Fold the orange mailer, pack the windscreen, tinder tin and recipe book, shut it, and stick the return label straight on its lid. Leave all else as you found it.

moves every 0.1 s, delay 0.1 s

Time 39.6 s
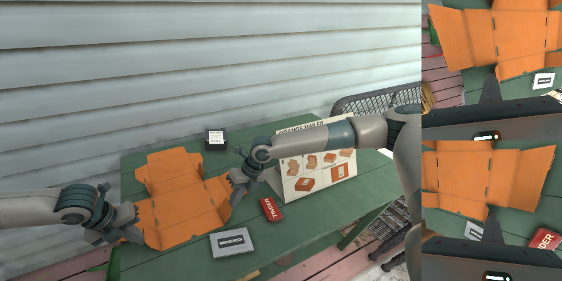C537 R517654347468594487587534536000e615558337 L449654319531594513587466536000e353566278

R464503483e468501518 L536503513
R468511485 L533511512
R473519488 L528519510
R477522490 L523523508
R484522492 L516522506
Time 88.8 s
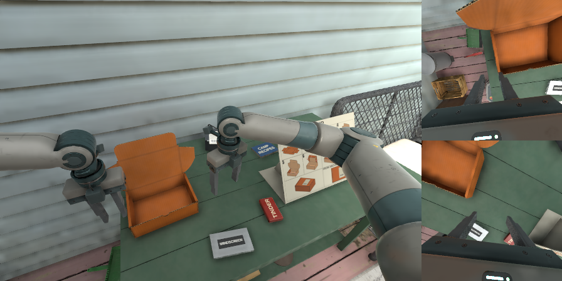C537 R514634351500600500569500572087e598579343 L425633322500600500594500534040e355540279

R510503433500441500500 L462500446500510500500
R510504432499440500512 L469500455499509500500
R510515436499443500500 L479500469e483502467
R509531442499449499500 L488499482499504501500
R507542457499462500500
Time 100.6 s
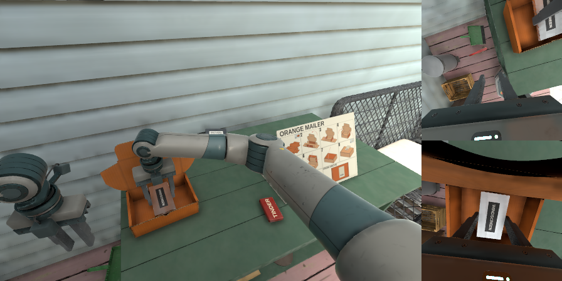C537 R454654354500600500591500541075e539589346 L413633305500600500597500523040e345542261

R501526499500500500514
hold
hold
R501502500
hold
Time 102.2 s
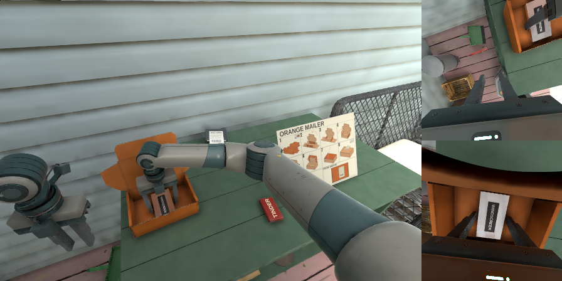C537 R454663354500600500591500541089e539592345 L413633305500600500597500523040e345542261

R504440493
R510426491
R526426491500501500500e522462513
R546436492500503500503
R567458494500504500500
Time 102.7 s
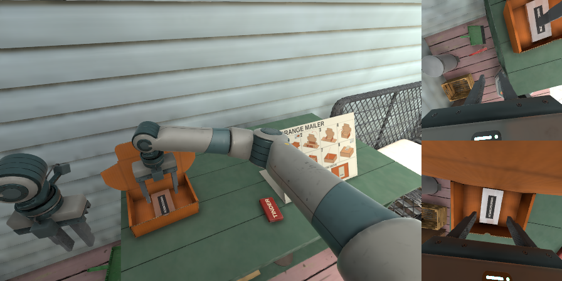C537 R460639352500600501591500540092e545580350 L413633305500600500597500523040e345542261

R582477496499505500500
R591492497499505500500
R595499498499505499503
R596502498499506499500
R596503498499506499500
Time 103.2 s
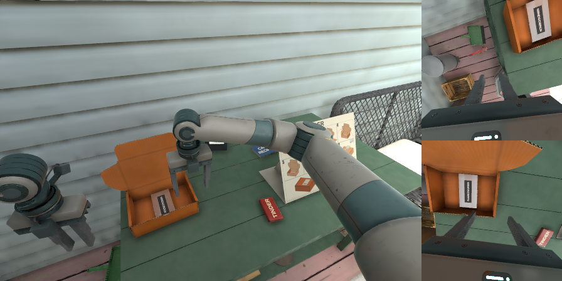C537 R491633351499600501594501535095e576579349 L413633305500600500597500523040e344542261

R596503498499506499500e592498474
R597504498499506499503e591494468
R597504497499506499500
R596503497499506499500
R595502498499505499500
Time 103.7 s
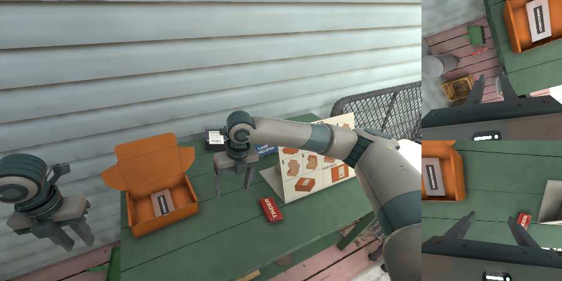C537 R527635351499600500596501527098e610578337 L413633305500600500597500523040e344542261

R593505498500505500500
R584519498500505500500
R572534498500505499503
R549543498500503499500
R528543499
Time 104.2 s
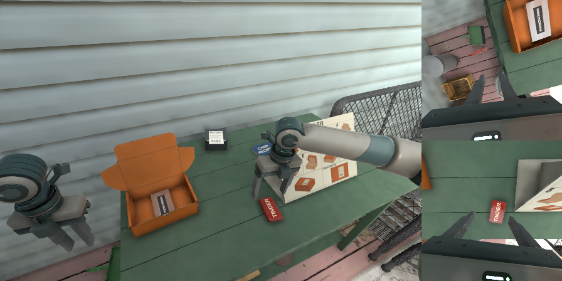C537 R556643351499600500598501521101e635577318 L413633306500600500597500523040e344542261

R511531499
hold
hold
hold
hold
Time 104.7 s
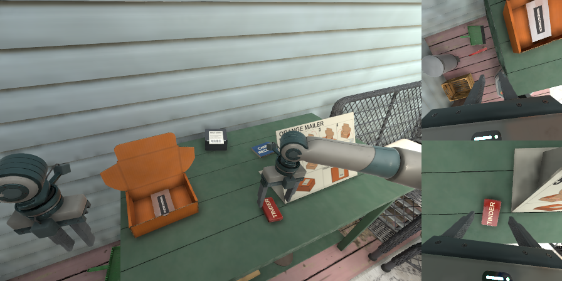C537 R559651351500600500598500521101e637579315 L413633306500600500597500523040e344542261

hold
hold
hold
hold
R499500499
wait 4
R500506498
R500514496
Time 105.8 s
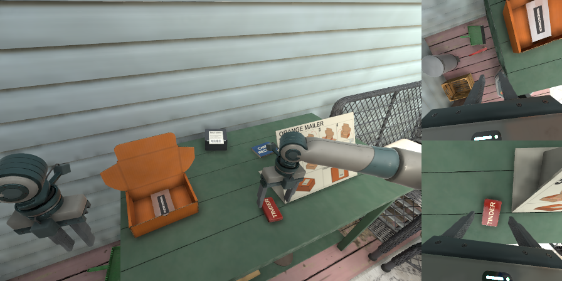C537 R559651351500600500598500521101e637579316 L413633306500600500597500523040e344542261

R499525496500501500500
R499531496e497510500
R500530497
R500525498
R500516499
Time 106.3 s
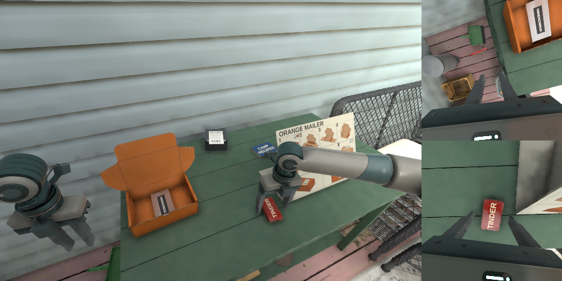C537 R559661350500600500598500520101e636583315 L413633306500600500597500523040e344542261

R500508499500500500460
R500503499500500500460
R500500499500500500460
R500500499500500500460
R500499499500500500490
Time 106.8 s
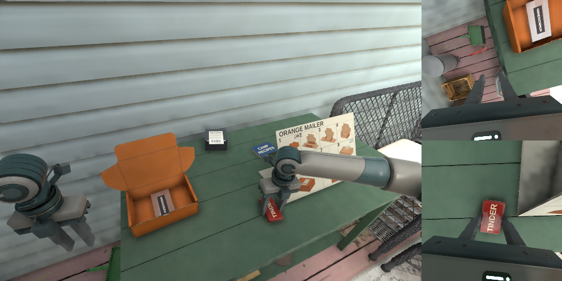C537 R559664350500600500598500520057e636584315 L413633306500600500597500523040e344542261

R500499499500500500490
R500499499500500500490
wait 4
R500482499
R500463499
R499438500
R495422499
R477423499500498500500
R455434500500497500500e464484539
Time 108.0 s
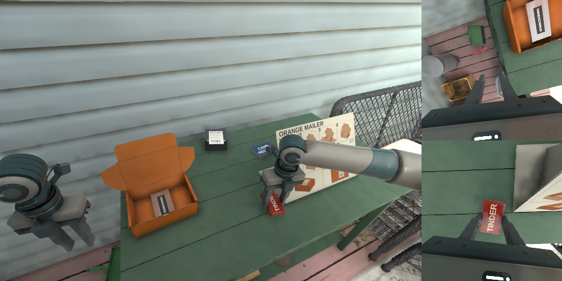C537 R558647350499600500598501520057e636577317 L413633306500600500597500523040e344542261

R432457501500495499500e444495553
R416477501500495499500e428503559
R407492501500494500500e416508558
R403498500500494500500
R402501500500494501500
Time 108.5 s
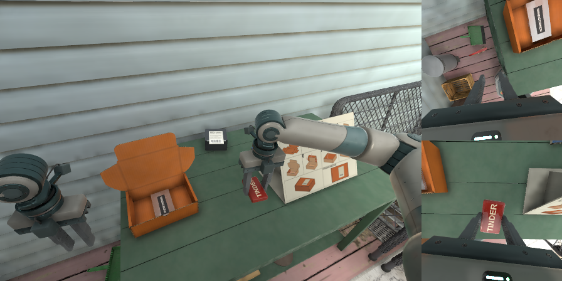C537 R532633351500600500597500525057e611577337 L413633306500600500597500523040e344542261

R402501500500494501500
R401501500501494501500
R401501501501494501500
R401501501501494501500
R402502501501494501500
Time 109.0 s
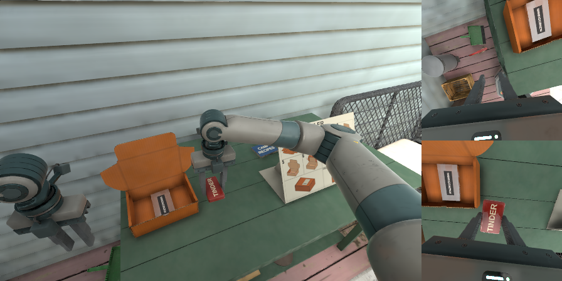C537 R495634351501600499594500533057e575579349 L413633305500600500597500523040e344542261

R402502501501494501500e404497505
R406504501501494501500e408495499
R423508501501495501500
R445513500
R469513500
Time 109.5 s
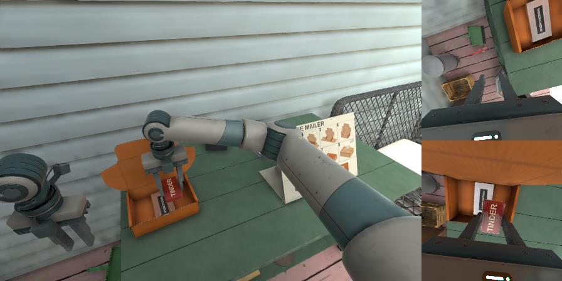C537 R461636352501600499592499540057e543579350 L413633305500600500597500523040e345542261

hold
hold
hold
hold
hold
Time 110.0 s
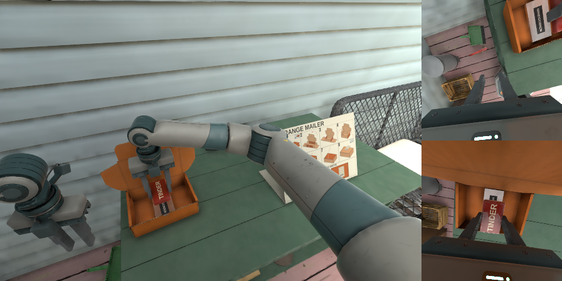C537 R455639352500600500591500541057e540580349 L413633305500600500597500523040e345542261

R501499500
R501500501
R500505504500499500500
R499513508
R499525508
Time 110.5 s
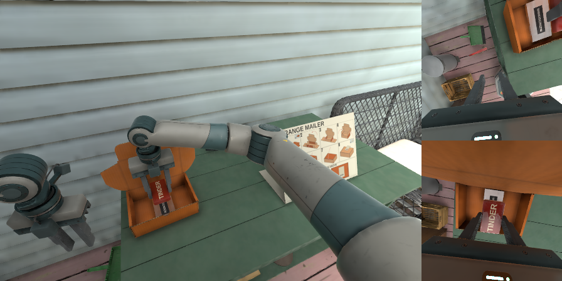C537 R455640353500600500591500541057e539580349 L413633305500600500597500523040e345542261

R499534506
R500541503
R501543501
R502538500
R502530499501500500515
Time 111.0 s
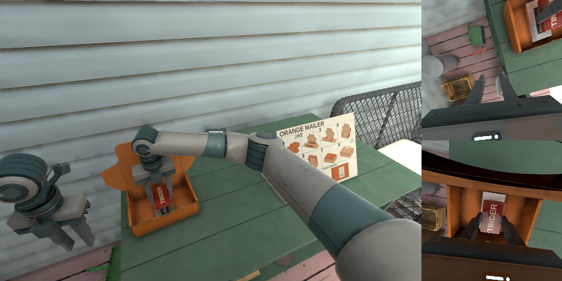C537 R454653355500600499591500541057e539588346 L413633305500600500597500523040e345542261

R501518499
hold
hold
hold
hold
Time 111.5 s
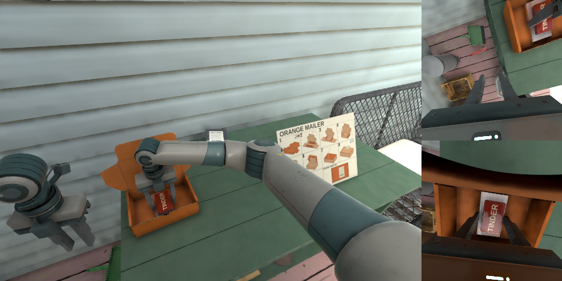C537 R454660355501600500591499542072e539591346 L413633305500600500597500523040e345542261

hold
hold
R502499500
R503499500
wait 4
R502482497
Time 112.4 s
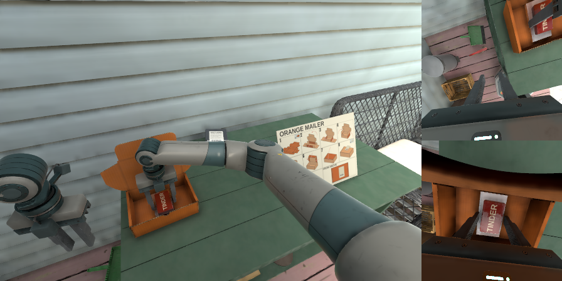C537 R455660355500600500591499542072e539591346 L413633305500600500597500523040e345542261

R503464495e502480506
R505439492e504467510
R510425489e509459512
R528426487500501500500
R549439485500503500500
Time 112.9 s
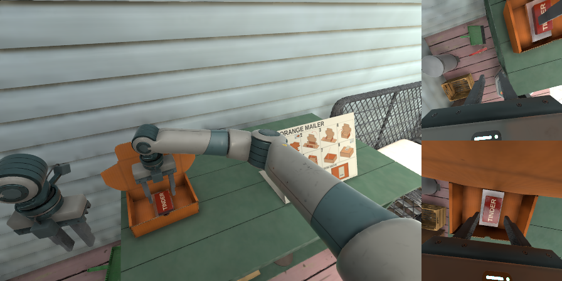C537 R457640352500600501591500541072e542580349 L413633305500600500597500523040e345542261

R571461484499504500500e565473510
R585480484499505500500e581479506
R593493484499506500500
R597500483499506499500
R597502483499506499500
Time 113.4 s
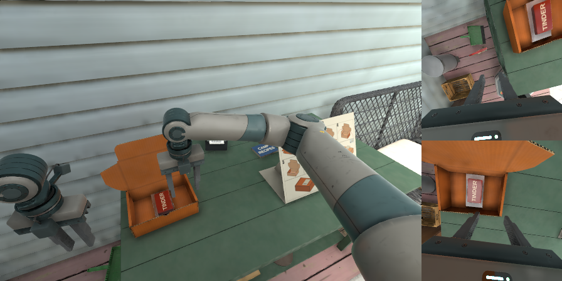C537 R486631347499600501593500536072e570573351 L413633305500600500597500523040e344542261

R597503482499506499500
R597503482499506499500
R598504482499506499500
R598504483499506499500
R595504483499506499500
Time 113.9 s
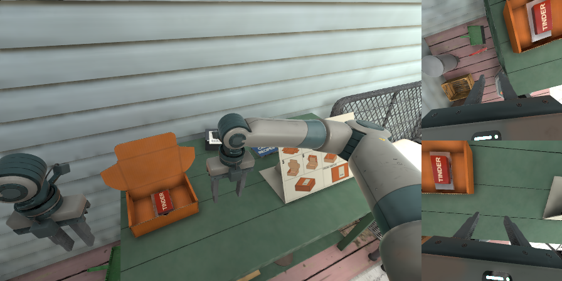C537 R521632341499600501596500528072e606574340 L413633305500600500597500523040e344542261

R582503485499505499500e578490451
R565502488499504499500e559491458
R541501492
hold
hold
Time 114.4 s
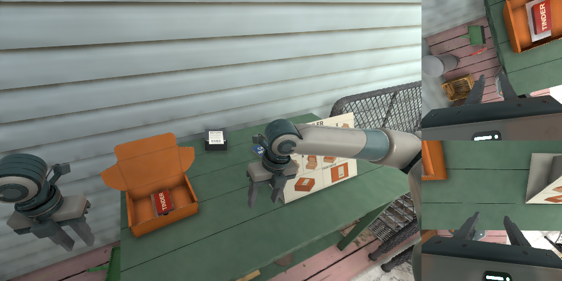C537 R544633338500600501597500524072e628571326 L413633306500600500597500523040e344542261

hold
hold
hold
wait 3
R499499499
hold
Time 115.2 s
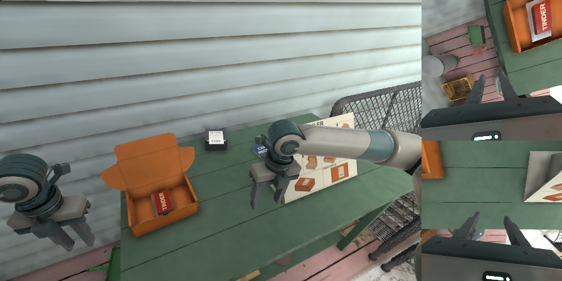C537 R545633337500600500597500524072e629571325 L413633306500600500597500523040e344542261

hold
hold
B500499499
B502496493
B506488482
B511479468
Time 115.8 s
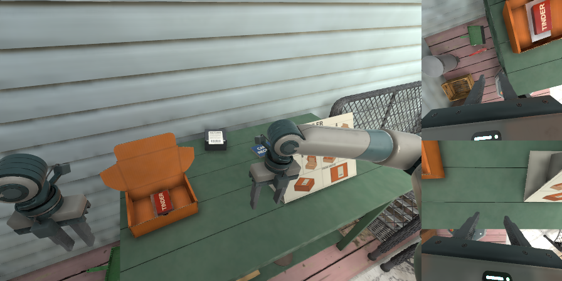C537 R545633338501600500597499524072e631571326 L413633306500600500597500523040e346542264

B515470455
B518462443
B520456433
B521451426
B522448422
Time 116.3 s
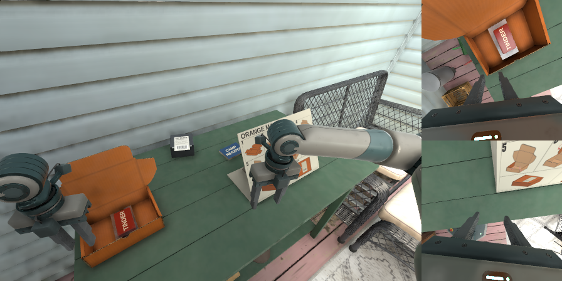C537 R545633337501600500597499524072e634571323 L413633306500600500597500523040e348542267

B523447420
B523448420
B522450423
B521453430
B518459438
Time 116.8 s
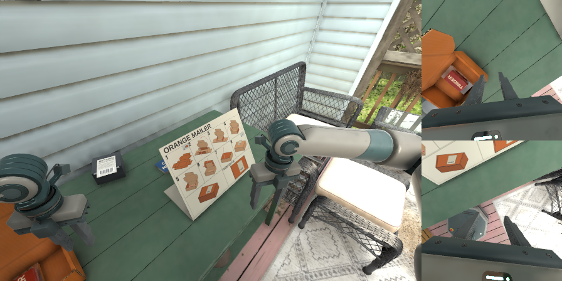C537 R545633337500600500597500524072e633571323 L413633305500600500597500523040e347542266

B515466448
B512475460
B509484474
B504493488
hold
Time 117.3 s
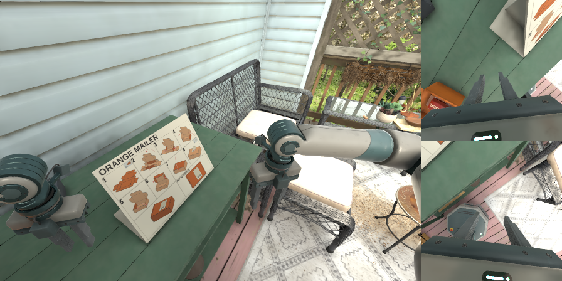C537 R544633337500600500597500524072e627571325 L412632305499600500597501523040e343542260

hold
hold
hold
hold
hold
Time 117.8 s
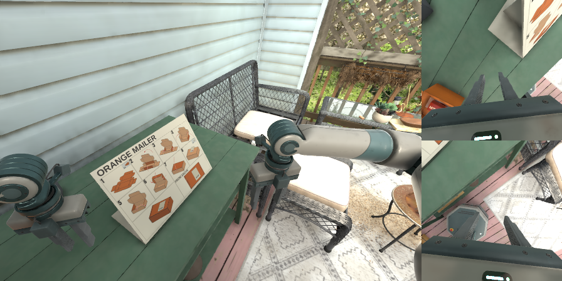C537 R545633338500600500597500524072e629571326 L413633306500600500597500523040e344542261

hold
hold
L500483499
L498468503500501500511
L486459518500505500500
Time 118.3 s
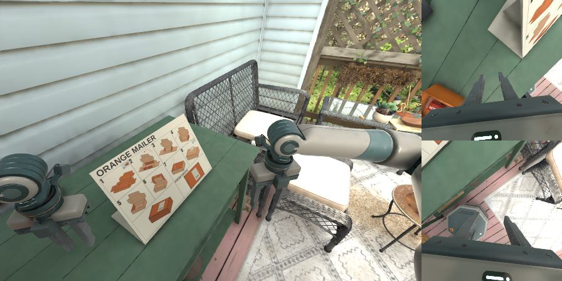C537 R545633337500600500597500524072e629571326 L413631306500600500597500523040e344541260

L471461535500510500516
L457474552500514500500e500492497
L448487562500517499513e502498504
L443497568500518500500e505502513
L442502571501519500514e509505522
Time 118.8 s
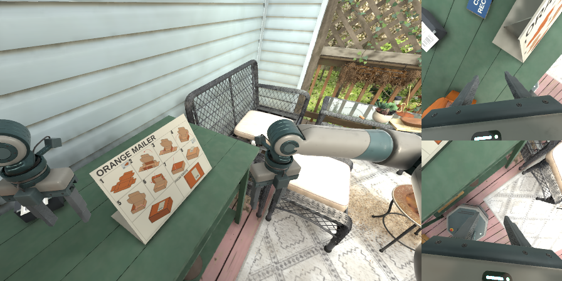C537 R545633338500600500597500524072e628571326 L400620321501600499600499509077e344538259

L448504575501520501500e514505532
L457504579501520501514e521505543
L477503583501521501500
L496502587501520501513
L513501589502520501500
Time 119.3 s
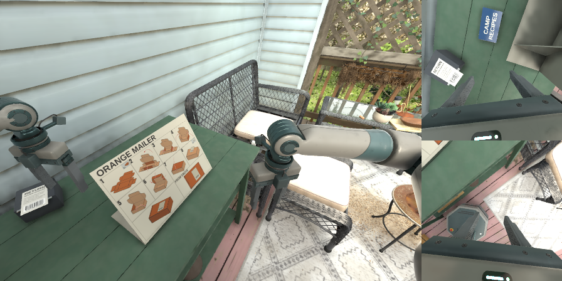C537 R545633337500600500597499524072e629571326 L384621350501600499599499483117e352540275

L522503588502520501509e559510575
L525516581502518501500
L524534570502516501500
L517557549
L510573528
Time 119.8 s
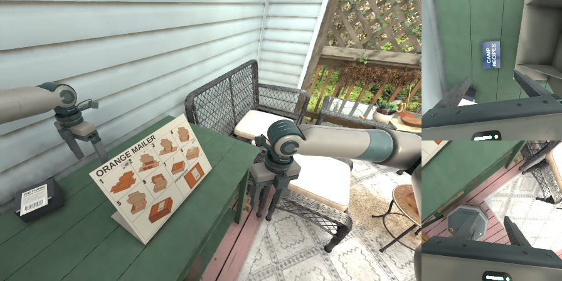C537 R545633337500600500597500524072e628571325 L390627380501600499592498460127e373547300

L504572512502503501500e519543519
L502560503
L502539500
hold
hold
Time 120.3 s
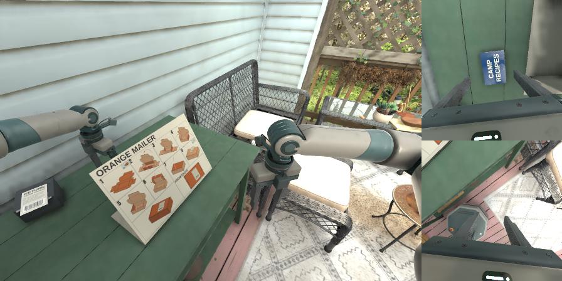C537 R545633337500600500597500524072e629571325 L392649385500600500590499457127e377559304

hold
hold
hold
L502504498
L504510498499501500500
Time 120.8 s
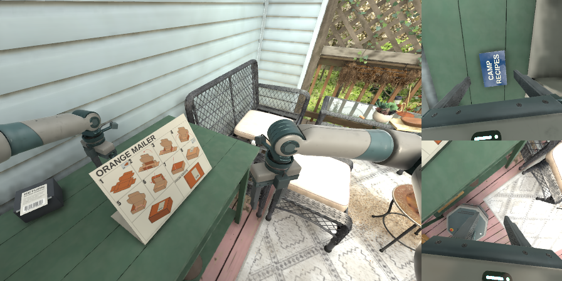C537 R545633337500600500597500524072e629571325 L392650386500600500590500457127e377559304

L506517499
L507522499
L506526499500501500500
L505527499
L502524498
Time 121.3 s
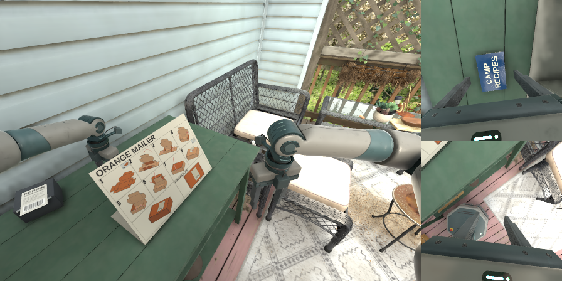C537 R545633337500600500597500524072e628571325 L395659385500600499590499455127e379565305

L500519499
hold
L500506499500500501460
L500501499500500501460
L500500499500500500460
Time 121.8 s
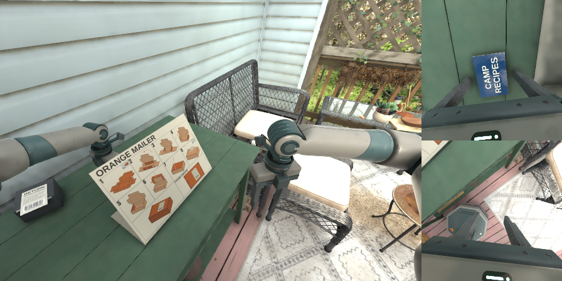C537 R545633337500600500597500524072e629571325 L395664386500600499589500455094e381568306

L500499498500500500460
L500499499500500500460
L500499499501500500490
L500499499501500500490
L500499499500500500490
hold
